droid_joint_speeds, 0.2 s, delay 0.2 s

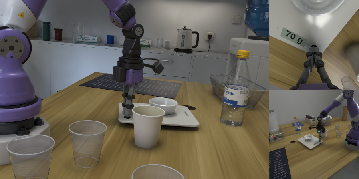R joints 0 20 118 0 42 0, 288 -1 40, 0 0 -100, 0 -100 0, 0. Camera -97 -540 264, 58 78 -24, 81 -58 7

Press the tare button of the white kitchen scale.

[-0.01, -0.51, -0.14, 0.00, 0.64, 0.00, 0.51]
